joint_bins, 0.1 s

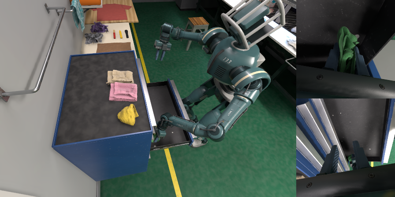R joints 60 54 -37 119 84 -102 -37, 435 -221 961, 24 25 -94, -97 1 -25, 30. L joints 55 34 -87 78 38 -68 56, 541 244 620, 34 24 -91, 0 97 25, 23. Torso joints 304. Base. Camera 712 651 1639, -15 -60 -79, -98 19 4

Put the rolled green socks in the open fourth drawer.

128 128 128 128 128 128 128 70 128 128 128 127 128 129 128 50 128 128 128 128
